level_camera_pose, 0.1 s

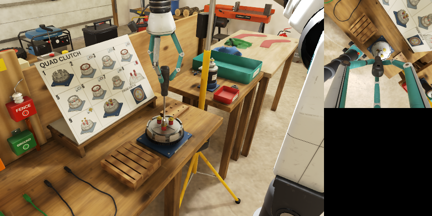R 4 324 681, 4 100 1, 30 -3 95, 26, tips 0 -17 197, 12 13 198, -21 8 199. Base. Camera 591, 0 54 84, 100 0 0
R501581420504600501530497595026t500500500i500500500m500500500 B500500500

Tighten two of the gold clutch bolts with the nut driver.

R501581421504600500546498589028t500527490i463478480m544480478
